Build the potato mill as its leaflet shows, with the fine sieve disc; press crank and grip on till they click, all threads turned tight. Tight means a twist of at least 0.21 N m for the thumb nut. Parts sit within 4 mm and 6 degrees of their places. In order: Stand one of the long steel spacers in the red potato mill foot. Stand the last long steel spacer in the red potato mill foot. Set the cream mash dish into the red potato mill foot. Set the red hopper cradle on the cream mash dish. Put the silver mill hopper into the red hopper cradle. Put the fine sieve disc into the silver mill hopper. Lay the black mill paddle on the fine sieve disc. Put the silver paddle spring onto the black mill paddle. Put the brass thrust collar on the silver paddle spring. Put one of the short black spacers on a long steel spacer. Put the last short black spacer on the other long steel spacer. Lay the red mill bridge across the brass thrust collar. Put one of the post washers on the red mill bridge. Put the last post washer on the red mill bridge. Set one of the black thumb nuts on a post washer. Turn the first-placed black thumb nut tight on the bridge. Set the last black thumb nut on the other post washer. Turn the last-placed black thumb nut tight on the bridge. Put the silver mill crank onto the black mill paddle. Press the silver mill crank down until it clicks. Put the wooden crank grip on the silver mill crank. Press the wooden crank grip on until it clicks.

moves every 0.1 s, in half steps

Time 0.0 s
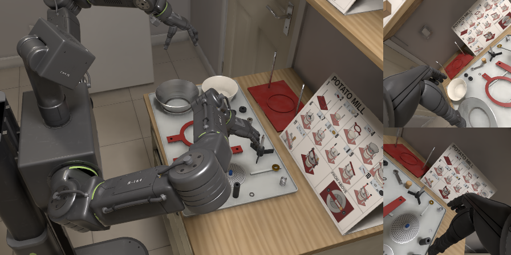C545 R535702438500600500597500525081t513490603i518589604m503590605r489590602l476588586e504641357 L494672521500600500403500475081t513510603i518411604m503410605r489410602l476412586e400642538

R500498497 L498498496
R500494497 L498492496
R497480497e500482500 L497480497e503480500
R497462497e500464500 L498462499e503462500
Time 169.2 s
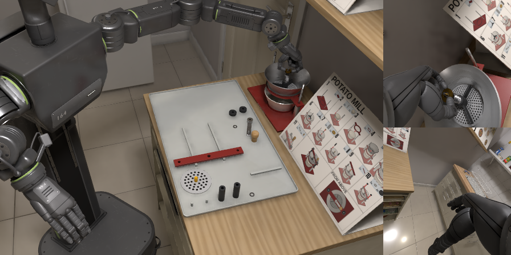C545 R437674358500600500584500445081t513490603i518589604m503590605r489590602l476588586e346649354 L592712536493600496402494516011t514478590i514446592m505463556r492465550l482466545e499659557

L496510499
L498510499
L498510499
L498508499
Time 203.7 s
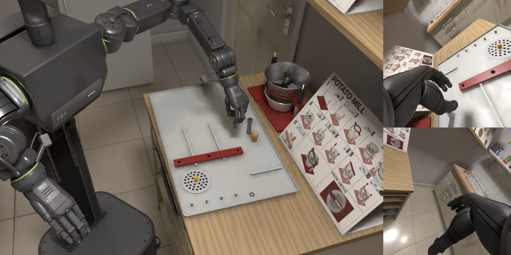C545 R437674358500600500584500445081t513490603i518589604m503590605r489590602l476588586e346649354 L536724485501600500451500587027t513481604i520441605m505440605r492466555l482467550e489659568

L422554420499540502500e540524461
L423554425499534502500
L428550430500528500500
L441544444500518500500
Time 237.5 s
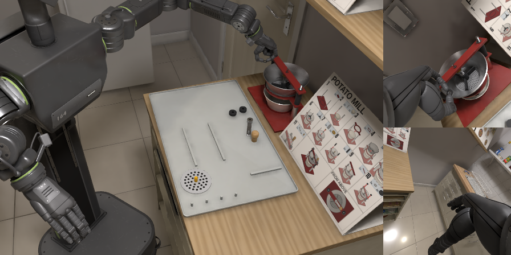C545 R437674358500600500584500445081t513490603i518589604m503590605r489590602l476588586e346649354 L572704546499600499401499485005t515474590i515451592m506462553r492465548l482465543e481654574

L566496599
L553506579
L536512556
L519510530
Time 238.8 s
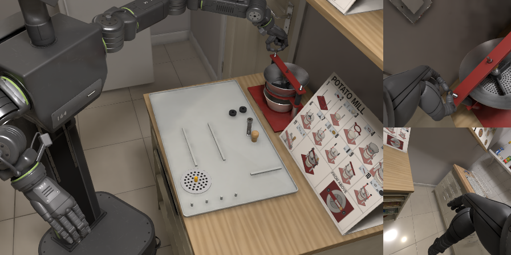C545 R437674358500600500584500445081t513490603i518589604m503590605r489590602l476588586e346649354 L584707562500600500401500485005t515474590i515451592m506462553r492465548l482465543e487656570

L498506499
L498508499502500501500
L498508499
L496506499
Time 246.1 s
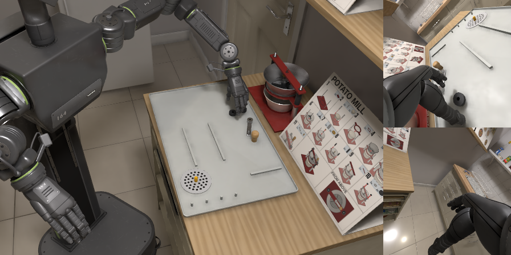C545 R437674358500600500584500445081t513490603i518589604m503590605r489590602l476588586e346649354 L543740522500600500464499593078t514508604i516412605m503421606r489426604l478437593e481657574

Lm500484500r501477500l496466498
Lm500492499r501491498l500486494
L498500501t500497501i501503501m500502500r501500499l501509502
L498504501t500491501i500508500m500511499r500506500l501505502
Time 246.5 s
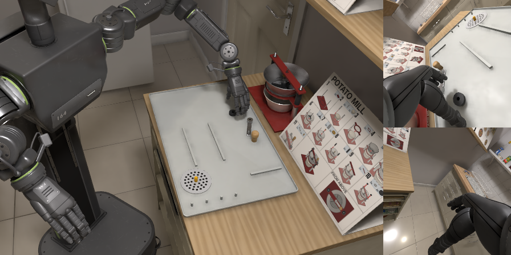C545 R437674358500600500584500445081t513490603i518589604m503590605r489590602l476588586e346649354 L543740522500600500464500593081t513509604i518415606m503414606r490413602l477421589e481657574

L498510499t500489501i500511500m500511500r500512500l500507503
L498514499t500488500i500509499m500511499r500512500l500507502
L498514499t500489500i500509500m500512500r500511500l500509501
L498514501t500488500i500505500m500510500r500511500
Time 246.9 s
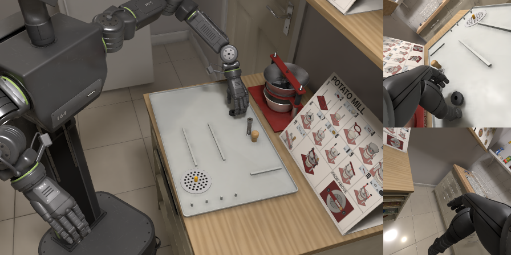C545 R437674358500600500584500445081t513490603i518589604m503590605r489590602l476588586e346649354 L542743522500600500464499593053t513494605i517428605m503430605r490427602l477430592e482658573

L498514501t500494500i500505500m500505500r500505500l500503500
L498514501t500496500i500504500m500502500r500504500
L498514499t499500500i500501500
L498514499t500495500i500502500m500502500
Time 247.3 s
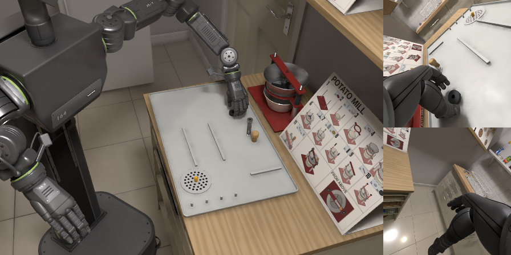C545 R437674358500600500584500445081t513490603i518589604m503590605r489590602l476588586e346649354 L542745522500600500464500593045t513489605i517431605m503433605r490433602l477432592e483658573

L500516500t500499500i500502500m500501500
L500516500t500497500
L498514501t500501500
hold
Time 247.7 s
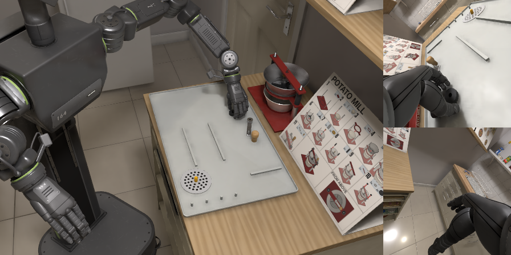C545 R437674358500600500584500445081t513490603i518589604m503590605r489590602l476588586e346649354 L543748522500600500464499593041t513487605i517433605m503434605r490433602l477432592e484659571

hold
hold
L498500499t500497500i500503500m500503500r500503500l500503500
L498502499499500498500t500495500i500505500m500505500r500505500l500505500
Li500505500r500505500l500505500
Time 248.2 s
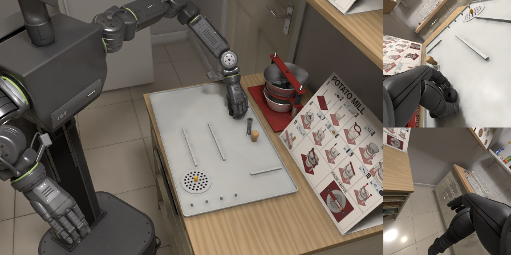C545 R437674358500600500584500445081t513490603i518589604m503590605r489590602l476588586e346649354 L543749522500600500464500593037t513486605i517436605m503437605r490435602l477434592e485659571

Lt500495500i500505500m500505500r500506500l500505500
Lt500496500i500505500m500505500r500506500l500505500
Lt500496500i500505500m500505500r500506500l500505500
Lt500495500i500506500m500505500r500506500l500505500
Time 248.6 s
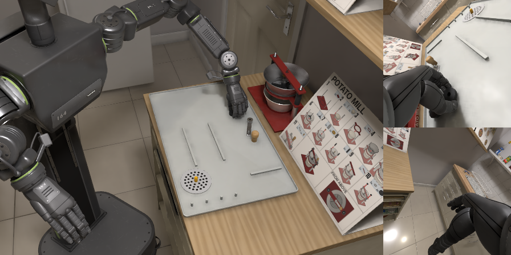C545 R437674358500600500584500445081t513490603i518589604m503590605r489590602l476588586e346649354 L542749522501600500464500593026t513481605i517442606m503443605r490443602l476441592e485659571

Lt500500499i500506500m500505500r500506500l500505500
Lt500497499i500502499m500501500l501505500
Lt501490498i500503499
Lt501483496i500505498m500501499
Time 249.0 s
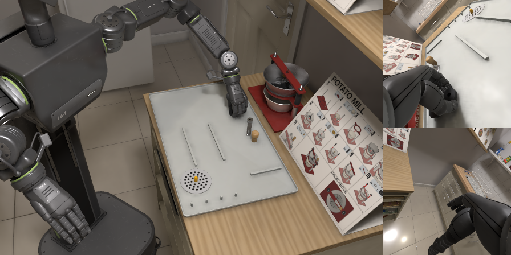C545 R437674358500600500584500445081t513490603i518589604m503590605r489590602l476588586e346649354 L542749522501600500464500593024t513480604i517443605m503444606r490448602l477447592e485659571

Lt501483496i500507498m500503498l500501500
Li500510497m500506498r500501500
L498494499l500501500
L498476499
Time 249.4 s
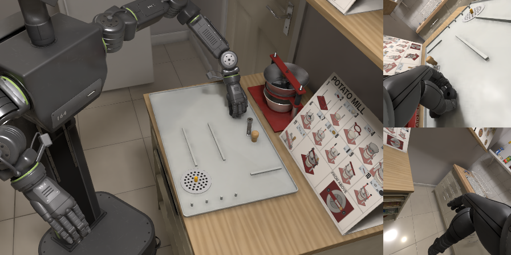C545 R437674358500600500584500445081t513490603i518589604m503590605r489590602l476588586e346649354 L542748522501600500464500593022t513478604i518443605m503444605r490449602l477448592e484659571

L500452500500498500500
L502428501500486500500
L506414500500472500500
L513410499500460500500
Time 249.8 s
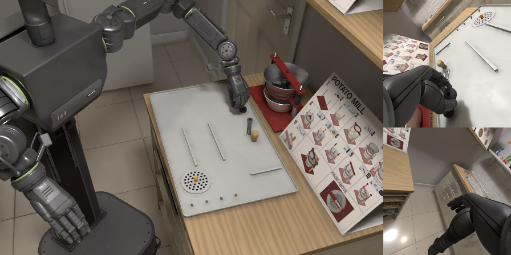C545 R437674358500600500584500445081t513490603i518589604m503590605r489590602l476588586e346649354 L543736522501600500455500589022t513478604i518444605m503444605r490449602l477448592e479657575

L518414497500456500500
L522422496498454499500e478490513
L524428494498454499500e485494508
L529434493498452499500e493498504
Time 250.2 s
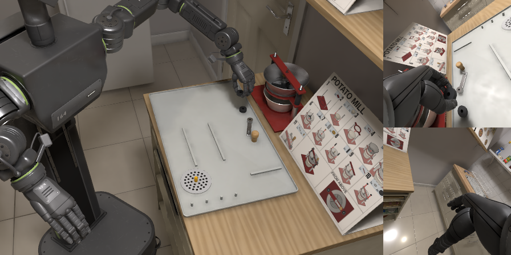C545 R437674358500600500584500445081t513490603i518589604m503590605r489590602l476588586e346649353 L548722521501600500431500573022t513478604i518444605m503444605r490449602l477448592e475654578

L530440496500452500500
L533444495500452500500
L535446493500454500500
L538450492498454499500
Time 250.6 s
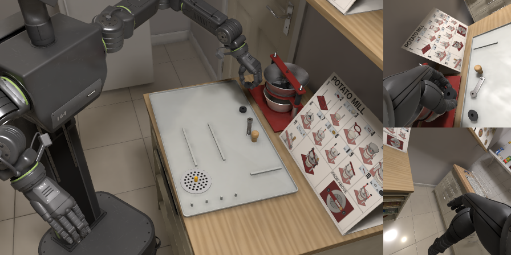C545 R437674358500600500584500445081t513490603i518589604m503590605r489590602l476588586e346649354 L554712520500600500413500550022t513478604i518444605m503444605r490449602l477448592e476654577

L540452492498454499500
L541456493500454500500
L541458493500454500500
L544460491500454500500
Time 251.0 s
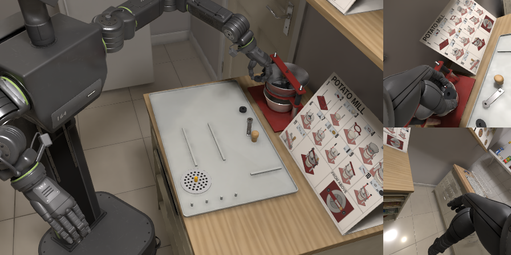C545 R437674358500600500584500445081t513490603i518589604m503590605r489590602l476588586e346649354 L562704519500600500403500523022t513478604i518444605m503444605r490449602l477448592e481655574

L546462492501454498500
L550466491501454498500
L553468490501454498500
L555472490500454500500
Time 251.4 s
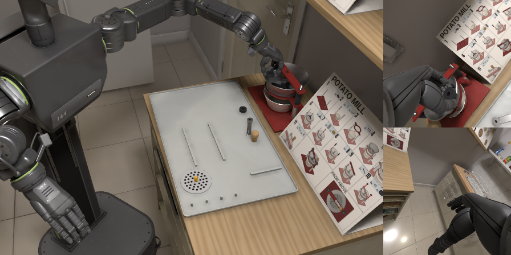C545 R437674358500600500584500445081t513490603i518589604m503590605r489590602l476588586e346649354 L572698517500600500400500494022t513478604i518444605m503444605r490449602l477448592e490656567

L557474489500454500500
L560478487500454500500
Re500500500 L564480487501454498500e560496427
L570488486501454498500i499509498m501507498
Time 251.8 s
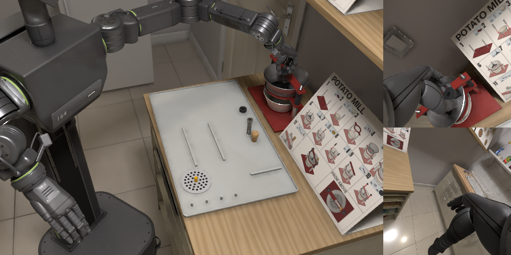C545 R437674358500600500584500445081t513490603i518589604m503590605r489590602l476588586e346649354 L583695515500600499406500465022t513478604i518444605m503444605r490449602l477448592e500657556

L574496487501454498500e561490407
Re499496502 L574510487502456501500e556486397
L568522488502462501500e548484393
Re499494502 L550532491502474499500e534490416
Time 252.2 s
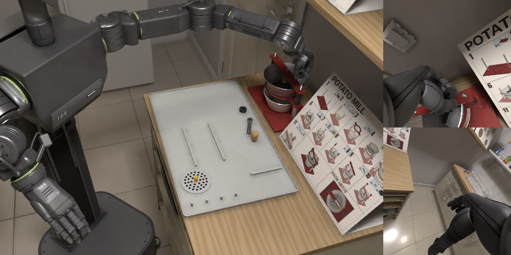C545 R437674358500600500584500445081t513490603i518589604m503590605r489590602l476588586e346649354 L597697512499600499419499442022t513478604i518443605m504444606r490449602l477448592e510654538

L530536496
L513528499501496496500
hold
hold
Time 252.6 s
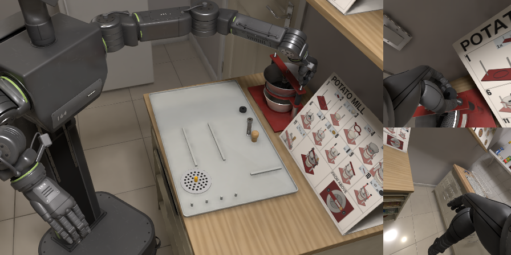C545 R437674358500600500584500445081t513490603i518589604m503590605r489590602l476588586e346648354 L599701512501600500421500439022t513478604i518443605m504444606r490449602l477448592e512655532

hold
hold
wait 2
L494500498
L490500497
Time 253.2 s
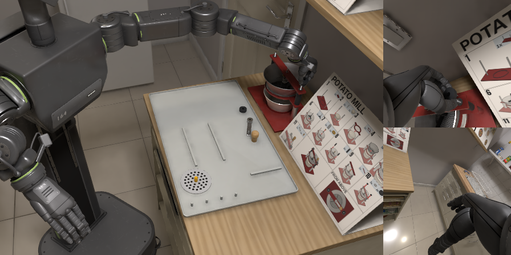C545 R437674358500600500584500445081t513490603i518589604m503590605r489590602l476588586e346648354 L599701511501600500421501439022t513478604i518443605m504444606r490449602l477448592e512655532

L487502494
L489504495499500502500
L493508496
L496510499t502486497m500507497
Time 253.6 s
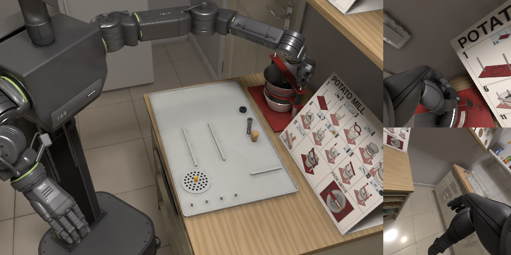C545 R437674358500600500584500445081t513490603i518589604m503590605r489590602l476588586e346648354 L598703511500600500421500439022t513478604i518443605m504444606r490449602l477448592e512655533

L498510499
L498510501
L498510501
L498510501
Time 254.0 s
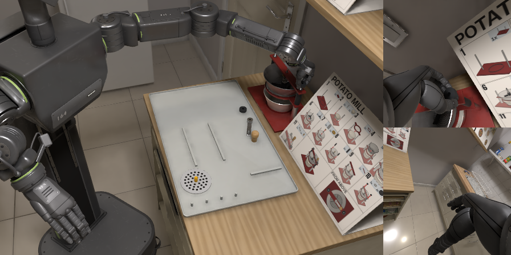C545 R437674358500600500584500445081t513490603i518589604m503590605r489590602l476588586e346648354 L598705511500600500421500439022t514479605i518444605m503445605r490449602l477448592e512656533

L498510499
L498508499
hold
hold
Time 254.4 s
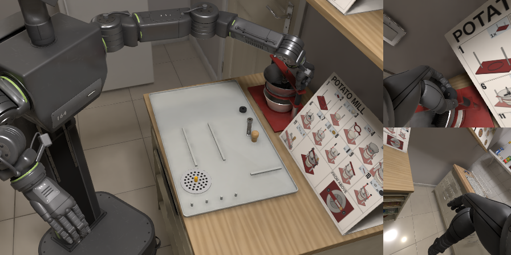C545 R437674358500600500584500445081t513490603i518589604m503590605r489590602l476588586e346648354 L598706511500600500421500439022t514479605i517444605m503445605r490449602l477448592e512657532

Lt500490497i500506498m500504498
Lt500497500i500502500m500501500
Lt500501500i500499500m500499500r500499500l500499500
Lt500501500i500499500m500499500r500498500l500498500
Lt500502500i500498500m500498500r500497500l500497500
Lt500502500i500498500m500498500r500497500l500497500
Lt500506500i500494500m500494500r500492500l500492500
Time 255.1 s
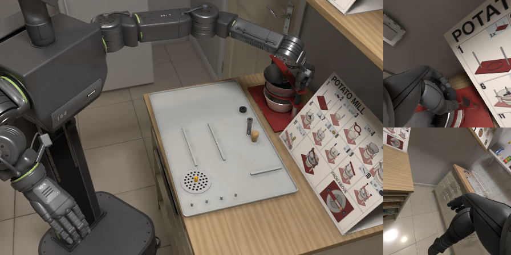C545 R437674358500600500584500445081t513490603i518589604m503590605r489590602l476588586e346648354 L598707510500600500421500439028t514482605i518441606m503442605r490446602l477445592e512657532

Lt500507500i500492500m500491500r500489500l500487500
Lt499506500r500489500
Lr500492500l500492500
Ll500497500
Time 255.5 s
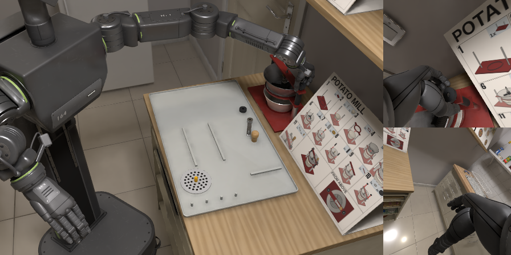C545 R437674358500600500584500445081t513490603i518589604m503590605r489590602l476588586e346648354 L598707510500600500421500439042t513488605i518434606m503433605r490434603l477432592e512657532

hold
L497498497
L493498481500498500500t500499500
L493496465500496500500
L505496452500496500500
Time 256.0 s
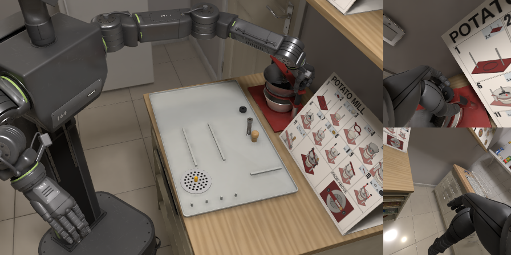C545 R437674358500600500584500445081t513490603i518589604m503590605r489590602l476588586e346648354 L597706508500600500421500438042t513488605i518433606m503433605r490433603l477431592e512657531

L519498455500496500500
L527498493500496500500m501504500
L523498536501496498500m501502500r501505499
L506498560501496498500
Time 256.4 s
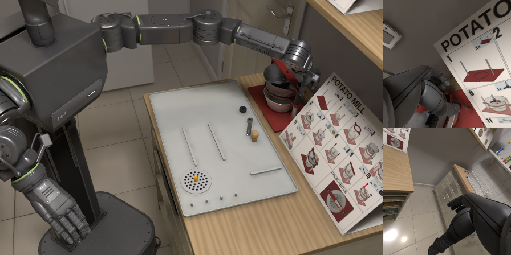C545 R437674358500600500584500445081t513490603i518589604m503590605r489590602l476588586e346648354 L602706505499600500423500436042t513488605i518433606m503434605r489432602l477431592e514657523

L487498563501496498500r500501500
L472498550500496500500
L462498531500494500500r500499500
L457500498t496497499e489488539
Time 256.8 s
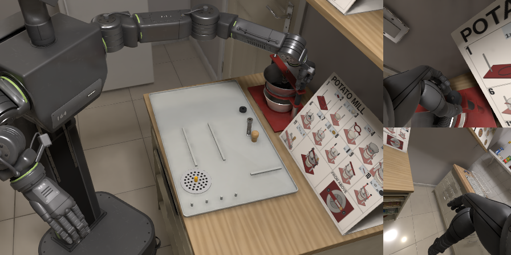C545 R437674358500600500583500445081t513490603i518589604m503590605r489590602l476588586e345648354 L599706514500600500425500434045t515491605i518433606m504434605r489433602l477431592e512657532

L459500468500496500500t496496499e496482515
Re502496501 L486500453500496500500t499499500e510480472
L518498449499496502500e519486431
L537498448499496502500
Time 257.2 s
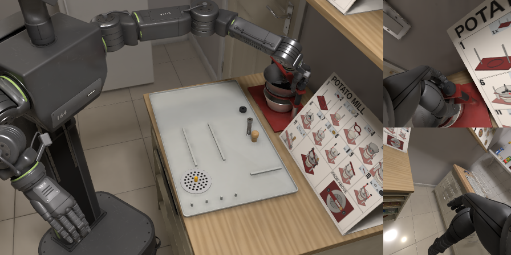C545 R437674359500600500584500445081t513490603i518589604m503590605r489590602l476588586e346648354 L596707508500600500427500432044t512488605i517430606m503432605r490433602l477431592e512654530

L540496453500496500500i500505500m500501500
L531498494501496498500i500502500
L520498539501496498500r501504500
L501498563501496498500i500499500
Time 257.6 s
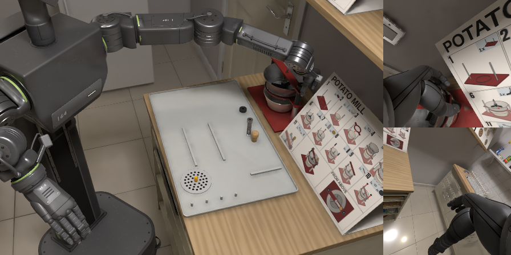C545 R437674358500600500583500445081t513490603i518589604m503590605r489590602l476588586e346648354 L602706506500600500429500430042t512488605i518434606m503433605r489432602l477431592e515655519

L481498561500496500500r500501500
L468500547
L461498529
Re502496501 L458498495e488480542
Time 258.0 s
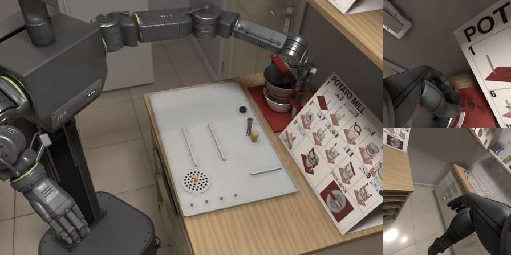C545 R437674358500600500583500445081t513490603i518589604m503590605r489590602l476588586e345648354 L598707514500600500430500429045t515491605i518433606m503433605r490433602l477431592e512655530

L462498465t497496499e495472511
L491500452t499499500e507480469
L520500451e517492432
L539498449t501501500i500503500
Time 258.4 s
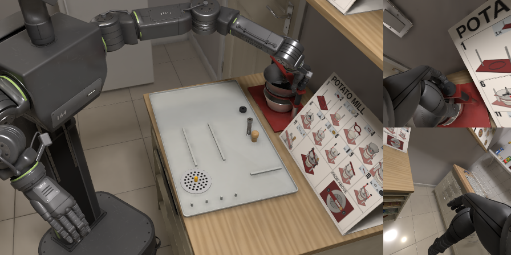C545 R437674359500600500584500445081t513490603i518589604m503590605r489590602l476588586e346648354 L596707508500600500430500428044t512488605i517430606m503432606r490433602l477431592e513651528

L540498455
L533498495
L520498539
L499498562r501503500
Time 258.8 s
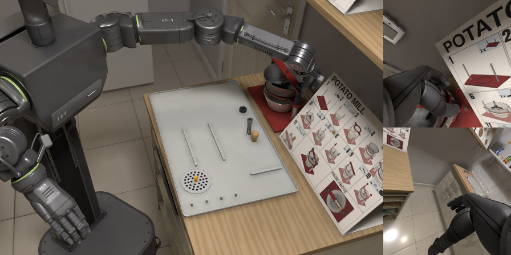C545 R437674358500600500583500445081t513490603i518589604m503590605r489590602l476588586e345648354 L602707506499600500430500429043t513488604i517433606m503433605r489432602l477431592e515653517

L481498561
L466498547
L461500527t499499500
L455500496t496496500
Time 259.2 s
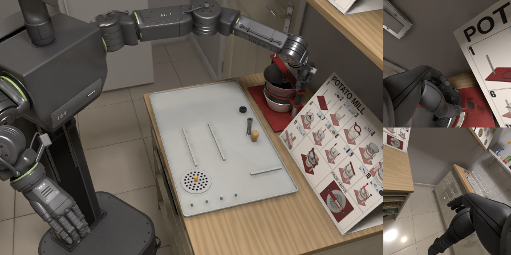C545 R437674358500600500583500445081t513490603i518589604m503590605r489590602l476588586e345648354 L598707514500600500430500429045t515491605i517434606m503433605r490433602l477431592e513652529

L462500465t496496500r500499500e492482514
L491498452t499499500e507484469
L522498450
L539498449
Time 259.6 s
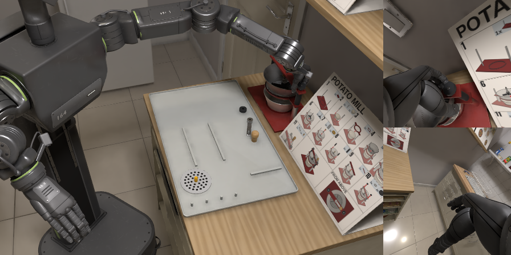C545 R437674359500600500584500445081t513490603i518589604m503590605r489590602l476588586e346648354 L596707508500600500430500428044t512488605i517430606m503432606r490433602l477431592e513650527

L540498455
L530498496m501504499
L518498538r501504500
L499498562
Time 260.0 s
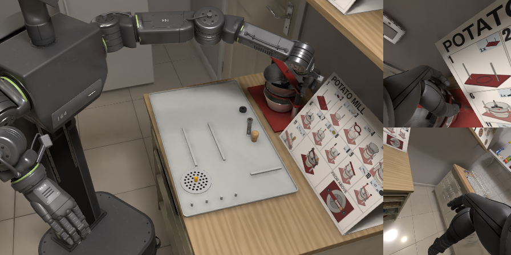C545 R437674358500600500583500445081t513490603i518589604m503590605r489590602l476588586e345648354 L602707506499600500430500428042t512488605i517434606m503433605r490432602l477431592e515653517

L481498559499500498500r500501500
L468498547
L461500527
L455500496e488484542
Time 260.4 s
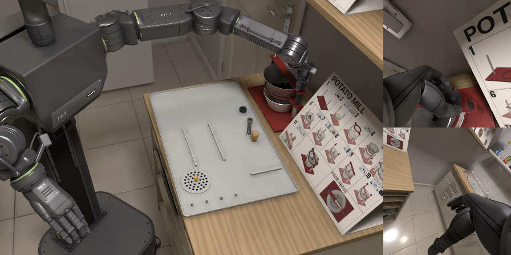C545 R437674358500600500583500445081t513490603i518589604m503590605r489590602l476588586e345648354 L598707514501600500430500428045t514491605i517434606m504434605r490433602l477431592e513651529

L462500467t497496500
L491498452t499498500
L522498450t500499500
L537498448
